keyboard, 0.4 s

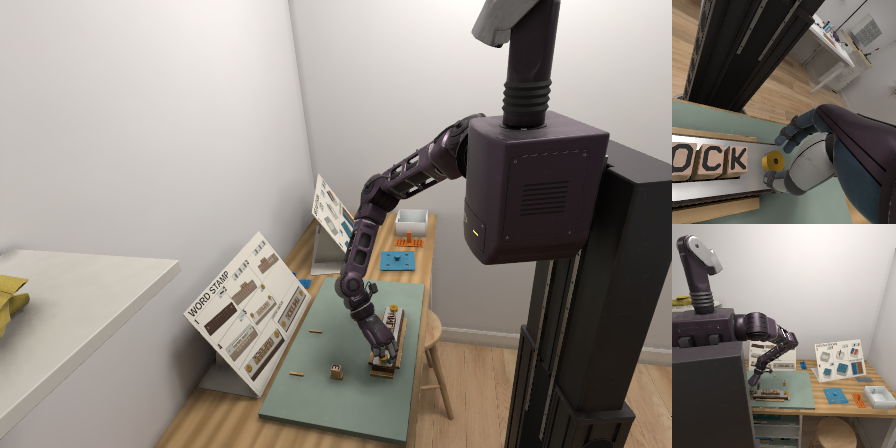R 43 762 740, 0 100 0, 65 0 -76, 30, tips 13 18 104, 20 61 105, 5 60 105, -8 34 55, -18 33 50. Base. Camera 835, -5 45 89, 99 11 0

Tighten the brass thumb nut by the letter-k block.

> a1 f8 q27
